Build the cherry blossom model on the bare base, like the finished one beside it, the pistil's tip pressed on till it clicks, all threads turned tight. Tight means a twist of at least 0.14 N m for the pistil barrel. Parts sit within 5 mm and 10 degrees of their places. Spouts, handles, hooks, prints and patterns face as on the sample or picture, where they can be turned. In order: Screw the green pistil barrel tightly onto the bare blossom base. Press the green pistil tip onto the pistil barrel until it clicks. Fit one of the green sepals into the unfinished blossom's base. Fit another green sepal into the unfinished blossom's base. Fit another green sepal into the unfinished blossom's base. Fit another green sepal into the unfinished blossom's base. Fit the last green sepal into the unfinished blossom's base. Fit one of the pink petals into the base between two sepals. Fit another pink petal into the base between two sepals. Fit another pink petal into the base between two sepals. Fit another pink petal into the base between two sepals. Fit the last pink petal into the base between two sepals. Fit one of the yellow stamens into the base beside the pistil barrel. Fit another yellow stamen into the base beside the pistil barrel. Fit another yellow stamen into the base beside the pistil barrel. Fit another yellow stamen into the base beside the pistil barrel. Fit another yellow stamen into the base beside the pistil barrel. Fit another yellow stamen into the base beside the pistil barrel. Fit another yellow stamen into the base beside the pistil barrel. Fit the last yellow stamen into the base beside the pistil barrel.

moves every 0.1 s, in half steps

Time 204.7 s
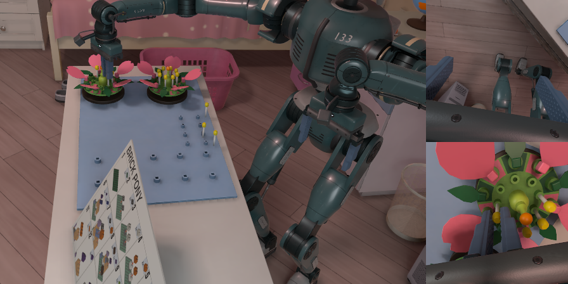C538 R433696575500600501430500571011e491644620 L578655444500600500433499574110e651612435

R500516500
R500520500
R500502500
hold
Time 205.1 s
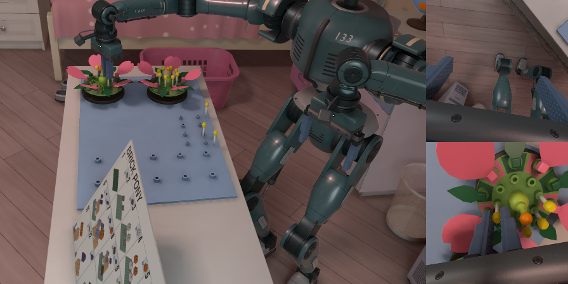C538 R433696575500600501430499571011e491644620 L578655444500600500433499574110e651612435

hold
hold
hold
hold
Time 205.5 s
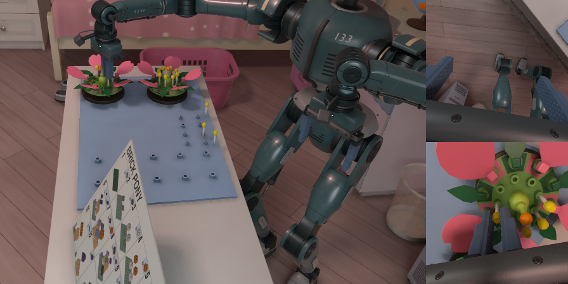C538 R432696575500600501430499571011e491644620 L578655444500600500433499574110e651612435

R500502500500500500510
R500502500500500500505
hold
hold
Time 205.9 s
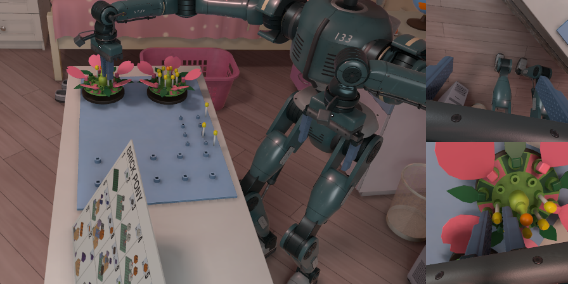C538 R433697575500600501430499571016e491644620 L578655444500600500433499574110e651612435

R500496500
R500484500
R503472499500500500505
R513470494500498500500
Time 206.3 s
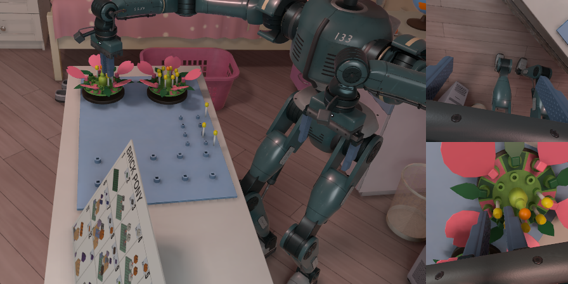C538 R433693574500600501430499571021e491644620 L577655444500600500433499574110e651612435

R528474486500496500500
R552480471500492500500
R575484458500490500500
R596490446501486498500
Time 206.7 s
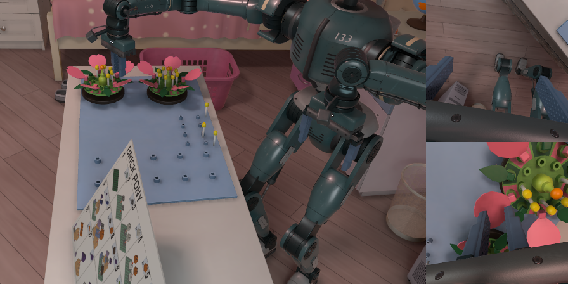C538 R445689567500600501426499567021e492643624 L577655444500600500433500574110e651612435

R607494439501484498500
R611498438501484498500
R612500436499484497500
R614504435498482499500
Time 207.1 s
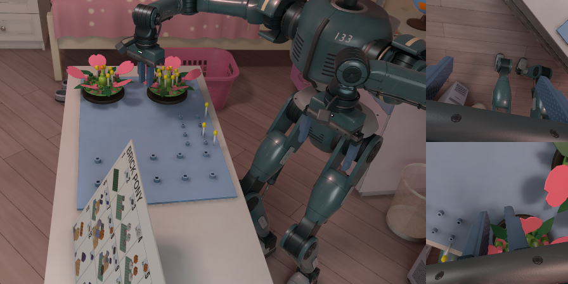C538 R468688554500600501418500557021e492644624 L578655444500600500433500574110e651612435

R612510436500482500500
R612516436501484498500
R612522436499484497500e486516447
R611524438499484497500
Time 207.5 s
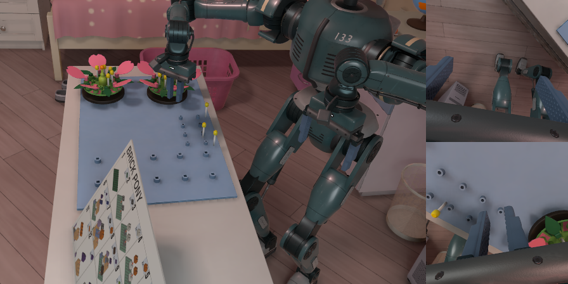C538 R492692541500600501412500547021e490647616 L577655444500600500433500574110e651612435

R606522441500484500500
R597524444500484500500
R578524454500488500500
R554520470499492497500
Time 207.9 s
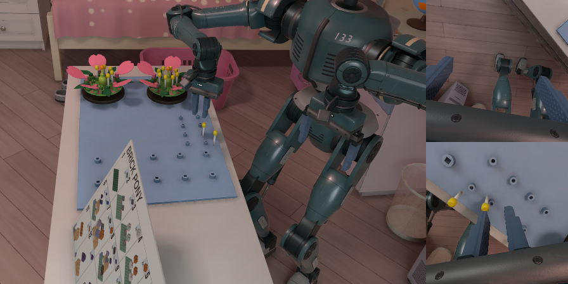C538 R511696530500600501408500538021e488653601 L578655444500600500433500574110e651612435

R528514484
R511508493
R503504499500500500500
hold
R500500500
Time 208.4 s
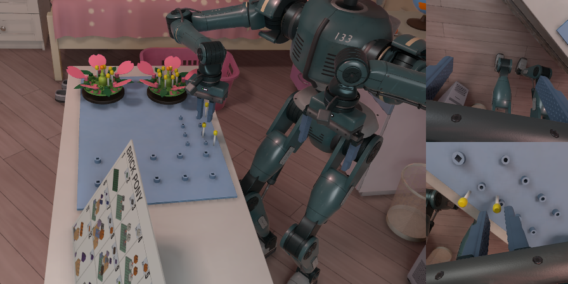C538 R513698528501600500407501537021e488654598 L577655444500600500433499574110e651612435

R500502500
R500514500
R500526500
R500528500
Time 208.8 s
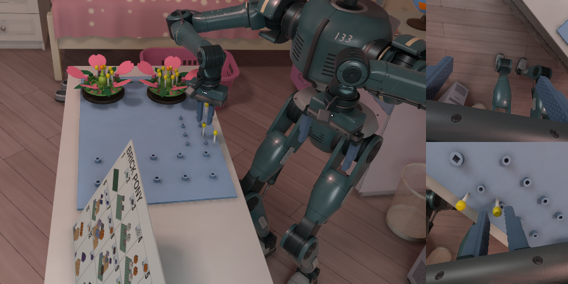C538 R513701528501600500407501537021e489655598 L577655444500600500433499574110e651612435

R500524500
R500516500
R500508500
hold
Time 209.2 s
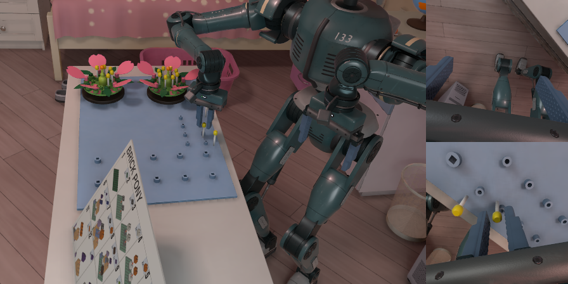C538 R513704528501600500407501537021e489657599 L578655444500600500433499574110e651612435

hold
R500500500500500500479
hold
hold
hold
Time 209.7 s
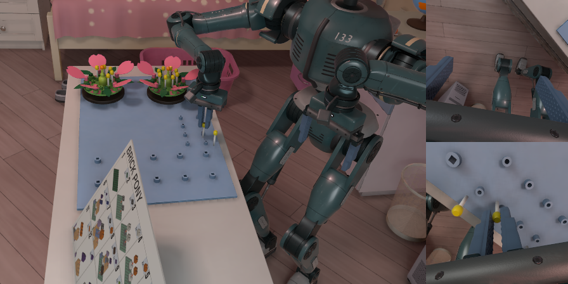C538 R513704528501600500407501537011e489657599 L578655444500600500433499574110e651612435

hold
hold
R500488500
R499474502
R492464506500498500500
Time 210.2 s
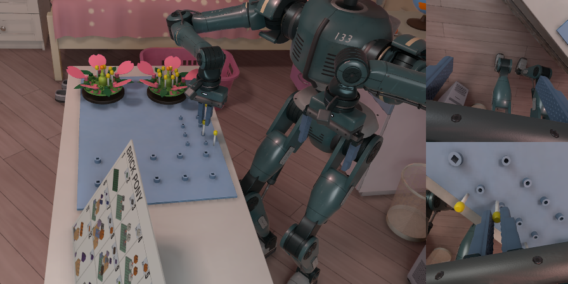C538 R513701529501600500407501537011e489656599 L578655444500600500433499574110e651612435

R477462513500496500500
R449458527500494500500
R420456543500492500500
R399454555500490500500
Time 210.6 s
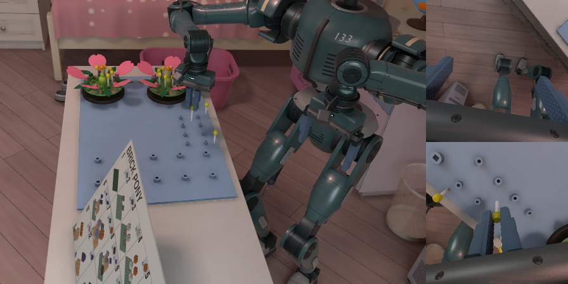C538 R501692535501600500405501532011e488650606 L577655444500600500433499574110e651612435

R389454562500488500500
R386454563500486500500
R384454565502486501500
R384454565502488501500
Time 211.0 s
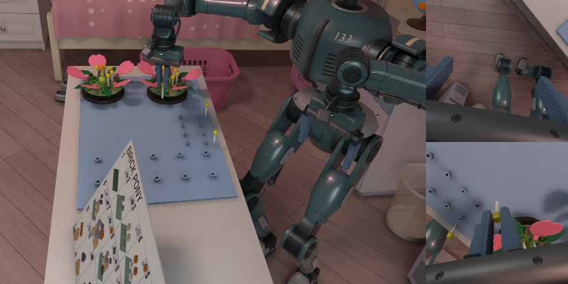C538 R477682549501600501403501523011e491644619 L578655444500600500433499574110e651612435

R384456563499488502500
R384458565499486502500
R384462563501486503500
R382468562501486503500
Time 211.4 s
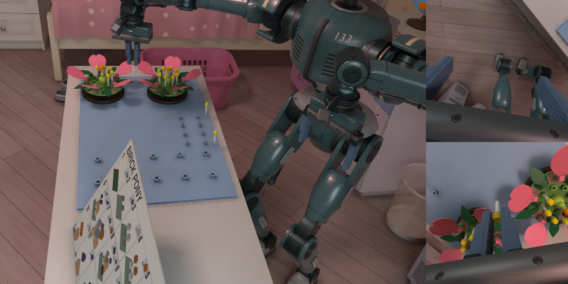C538 R452674563501600501401501514011e491640623 L578655444500600500433499574110e651612435

R382476562501486503500
R382488562501486503500
R387504559501486503500
R401532551501488503500
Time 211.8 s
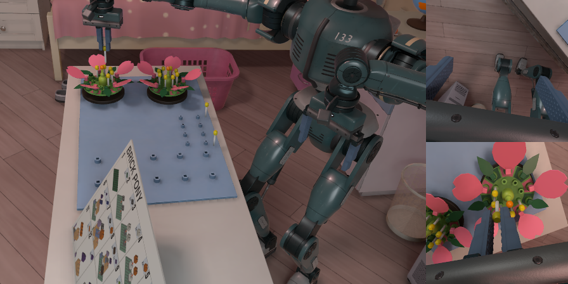C538 R428672576501600500400501505011e489637616 L578655444500600500433499574110e651612435

R418560542501490503500
R445576526
R472576509
R489558501
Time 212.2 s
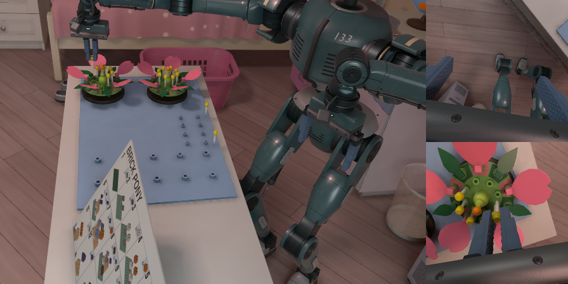C538 R419687581500600501400500501011e487639609 L577655444500600500433499574110e651612435

R498540499
R500518500
R500506500
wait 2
R501502498
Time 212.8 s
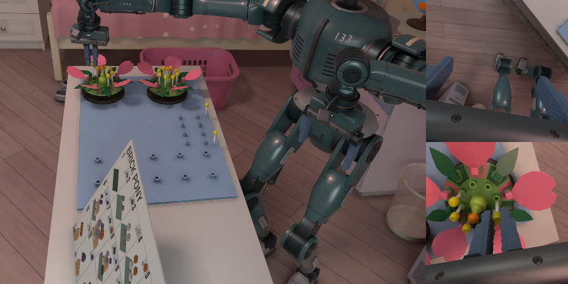C538 R419690581500600501400500501011e488641610 L578655444500600500433499574110e651612435

R501506496
R501510496500498500500
R501512498
R498512499
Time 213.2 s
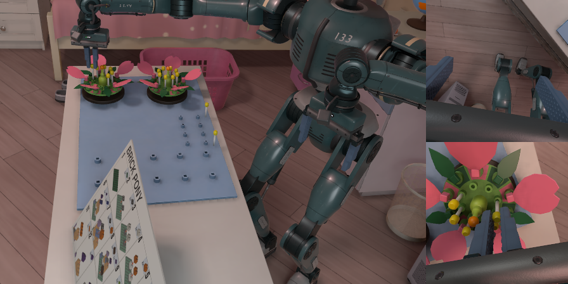C538 R419692580500600501400500500011e488642609 L577655444500600500433499574110e651612435

R498512499
R500512500
R500510500
R500512500
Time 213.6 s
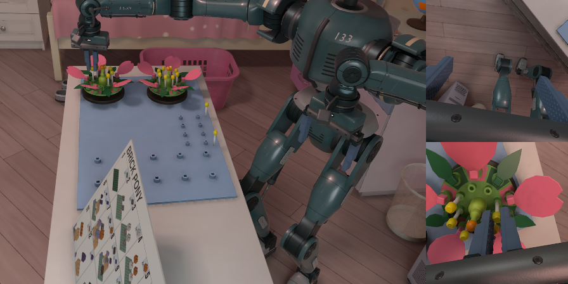C538 R419694580500600501400500500011e488643609 L578655444500600500433499574110e651612435

R500512500
R500512500
R500512500
R500514500
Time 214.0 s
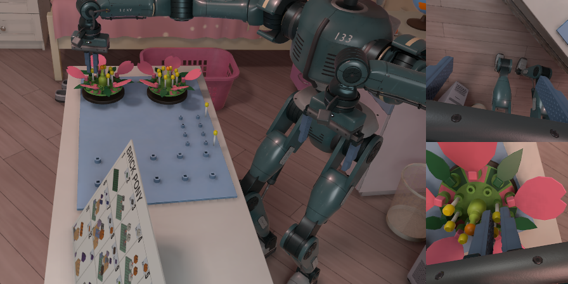C538 R419696581500600501400500500011e488644609 L578655444500600500433499574110e651612435

R500516500
R498518499
R498502499
hold
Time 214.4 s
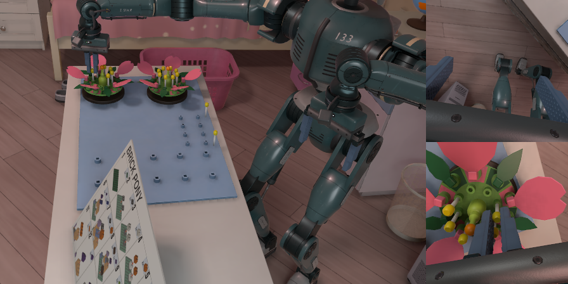C538 R419696580500600501400500500011e488644609 L578655444500600500433499574110e651612435

hold
R500502500
hold
hold
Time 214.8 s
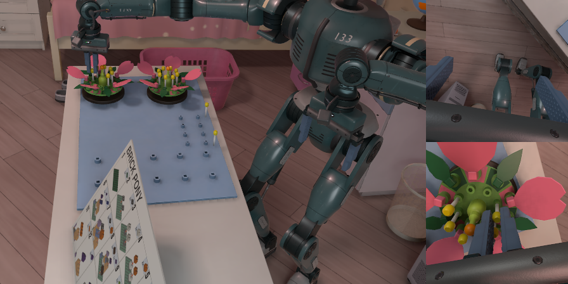C538 R419696580500600501400500500011e488644609 L578655444500600500433499574110e651612435

R500502500500500500510
R500502500500500500506
hold
hold
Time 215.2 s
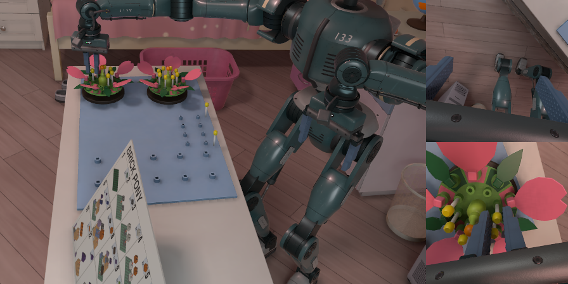C538 R419697580500600501400500500017e488644609 L578655444500600500433499574110e651612435

R500490500
R500474500
R500462500
R503460499
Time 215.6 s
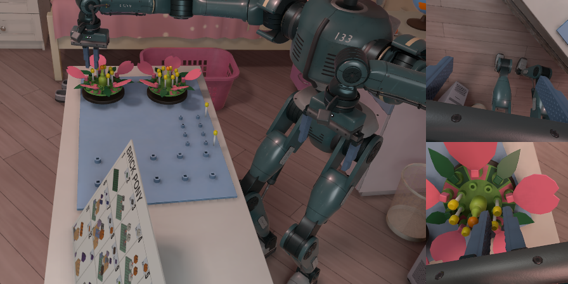C538 R419691580500600501400500500017e488642609 L578655444500600500433499574110e651612435

R516466491500498500504
R539474479501496498500
R565482463501492498500
R589490448500490500500
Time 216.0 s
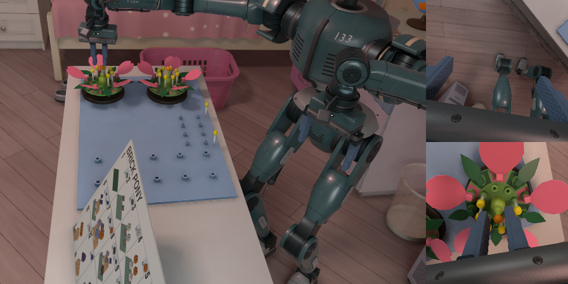C538 R429686575500600502400500496021e489641615 L577655444500600500433499574110e651612435

R605498438498488499500
R614506435499488497500
R618510432501486498500
R616514431501486498500
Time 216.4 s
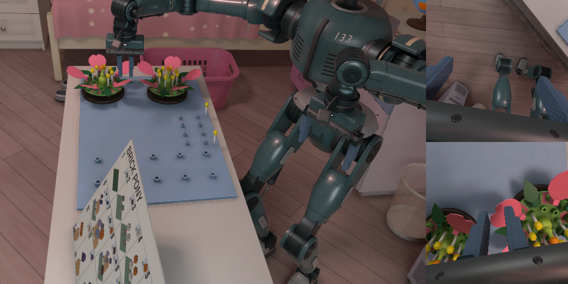C538 R452687561499600501401500487021e492643622 L577655444500600501433499574110e651612435

R618516430499486497500
R618518430499486497500
R616516431499488497500
R616518431499488497500
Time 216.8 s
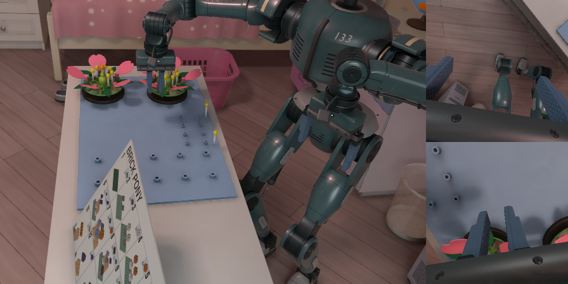C538 R477690546500600501403500478021e491646619 L577655444500600500433500574110e651612435

R616518431501486498500
R616518431500486500500
R613518432498486499500e491522427
R615518433499486497500e494522418
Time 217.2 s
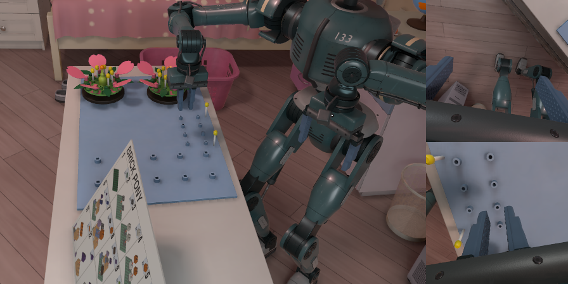C538 R501694532500600500405501468021e489652606 L577655444500600500433500574110e650612435

R610516435501488498500
R600516441500488500500e500512411
R577514454498490499500e502500431
R550512470498494499500e503496454
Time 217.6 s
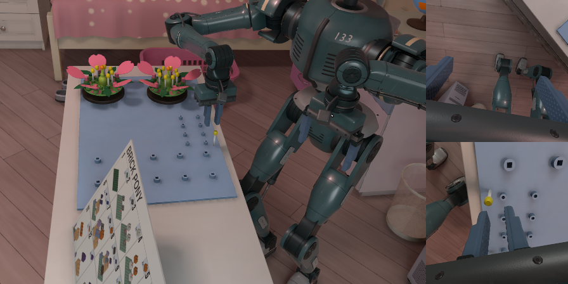C538 R520697520501600500408501460021e488654589 L578655444500600500433500574110e651612435

R524508485
R508504494
hold
hold
hold
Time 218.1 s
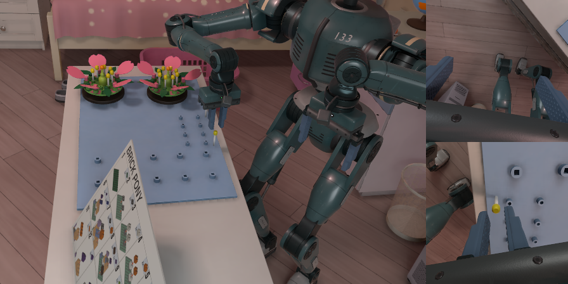C538 R522698519501600500408501460021e489654586 L577655444500600500433500574110e651612435

R502512501
R501526503
R501530503
R499526502
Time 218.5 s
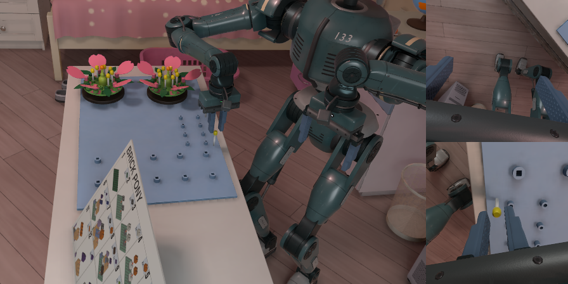C538 R522702520501600500408501460021e489656587 L577655444500600500433499574110e651612435

R500518500
R500510500
hold
hold
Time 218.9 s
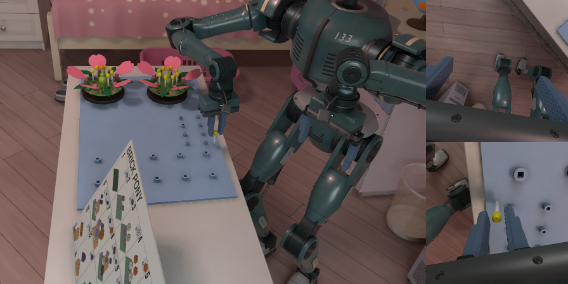C538 R522704520501600500408501460021e489657587 L578655444500600500433499574110e651612435

R500500500500500500479
hold
hold
hold
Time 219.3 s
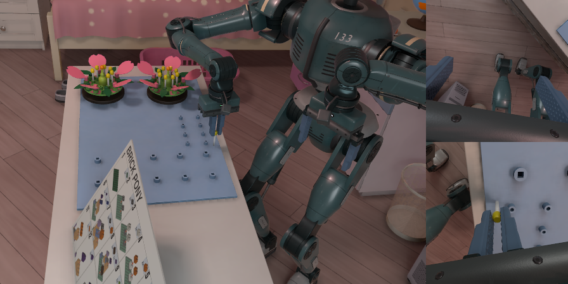C538 R522704520501600500408501460011e489657587 L577655444500600500433499574110e651612435

hold
hold
R500482500
R497466501
R482456509500498500500
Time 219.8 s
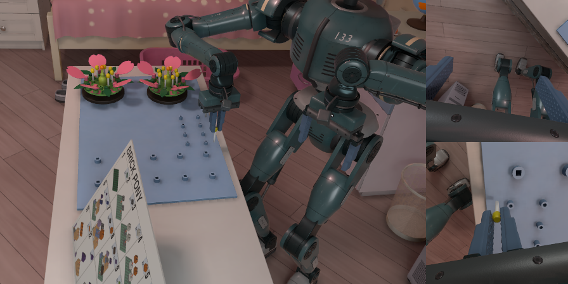C538 R522700520501600500408501460011e489656587 L578655444500600500433499574110e651612435

R464458520502496501500
R434458535500492500500
R410460550500490500500
R391460561501490498500
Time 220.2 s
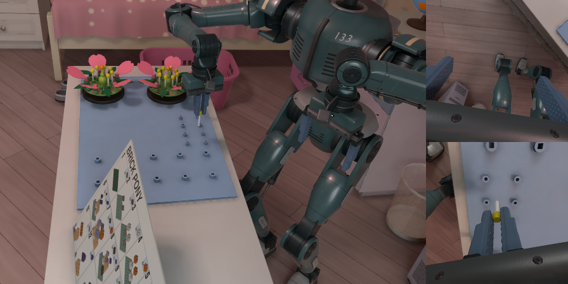C538 R506691528501600500411501455011e487650597 L577655444500600500433499574110e651612435

R384460563500488500500
R382462562500488500500
R384464563502488501500
R384466563502488501500
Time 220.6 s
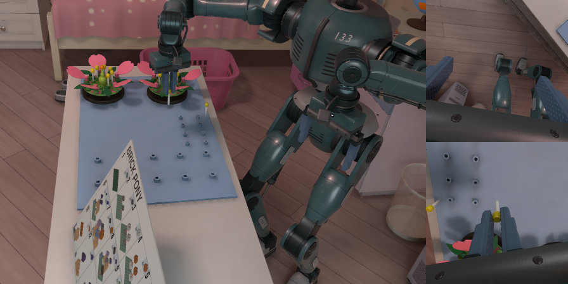C538 R482683542502600501415502447011e489644613 L578655444500600501433499574110e651612435

R384468565499488502500
R384472563499486502500
R382476564499486502500
R385486561502488501500
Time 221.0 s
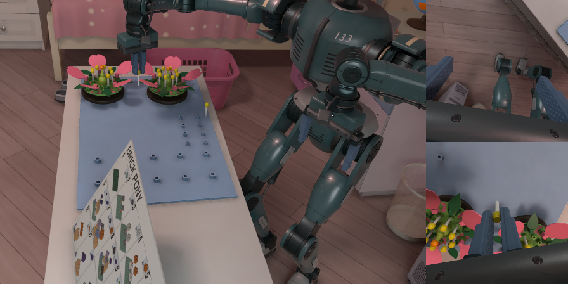C538 R457678555501600500420501440011e490640619 L578655444500600500433499574110e651612435

R385496561501488503500
R383514560501488503500
R385532561501488503500
R393548555501488503500
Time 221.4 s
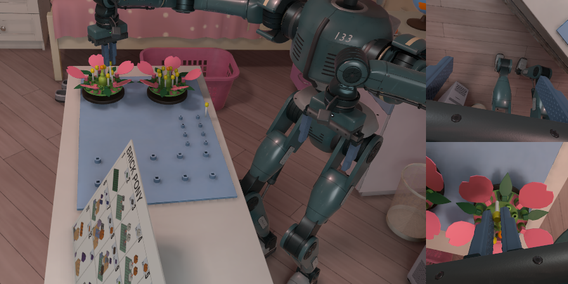C538 R433681569501600501425502433011e489639616 L577655444500600500433499574110e651612435

R406552547499490502500
R434546533501492503500
R461534516
R482520504
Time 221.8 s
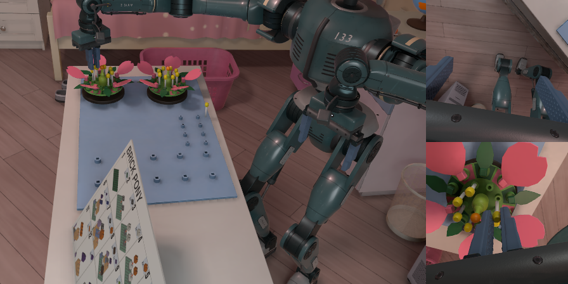C538 R421690575501600501428501430011e487641609 L577655444500600500433499574110e651612435

hold
R501502498
hold
hold
R501504498498498499500
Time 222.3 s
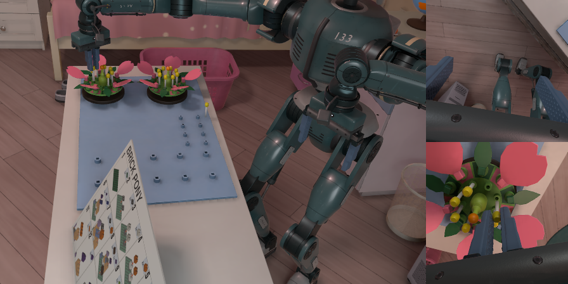C538 R421690575500600502428501430011e487641608 L577655444500600500433499574110e651612435

R503510499
R503512499
R500510500
R500510500
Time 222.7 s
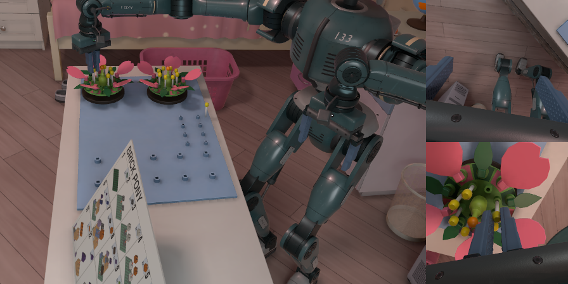C538 R421692575501600501429501430011e487642609 L577655444500600500433499574110e651612435

R500512500
R500512500
R500512500
R500512500
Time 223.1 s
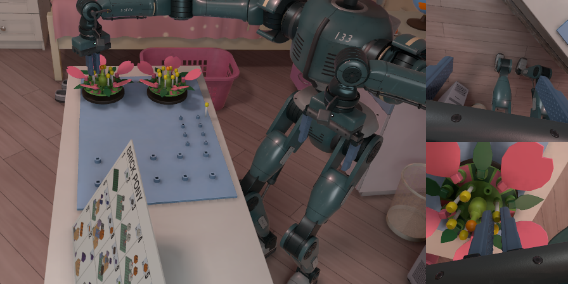C538 R421695575501600501429501430011e487643609 L578655444500600500433499574110e651612435

R500512500
R500514500
R500514500
R500516500
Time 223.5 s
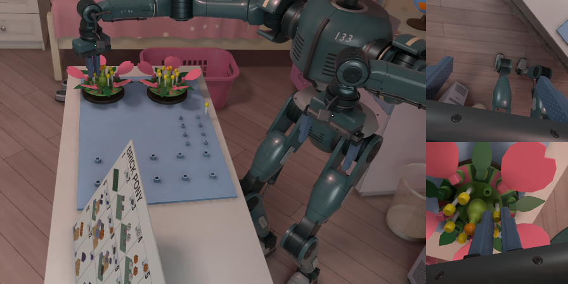C538 R421696575500600501429501430011e488643609 L578655444500600500433499574110e651612435

R500520500500500500500
R498502499
hold
hold
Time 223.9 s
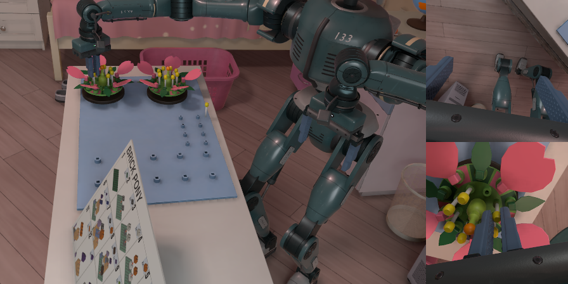C538 R421696575501600501429501430011e487643608 L577655444500600500433500574110e651612435

R500502500
hold
hold
R500502500500500500510
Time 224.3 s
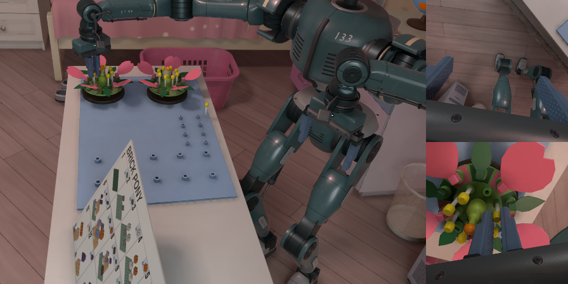C538 R421696575500600501429501430011e488643609 L578655444500600500433499574110e651612435

R500502500500500500505
hold
hold
R500498500
